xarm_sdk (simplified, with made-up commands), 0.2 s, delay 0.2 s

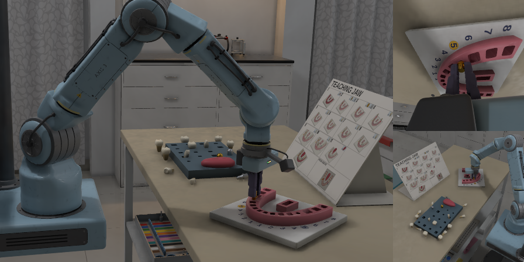R 513 -203 63, 0 0 -100, 77 64 0, 11. Base. Camera 41 -1372 494, 26 94 -23, 96 -26 3
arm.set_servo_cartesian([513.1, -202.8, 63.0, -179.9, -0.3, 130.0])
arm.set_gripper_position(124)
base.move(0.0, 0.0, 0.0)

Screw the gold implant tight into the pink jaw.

arm.set_servo_cartesian([511.8, -199.1, 62.9, -180.0, -0.4, 84.5])
arm.set_gripper_position(92)
base.move(0.0, -0.1, 0.0)
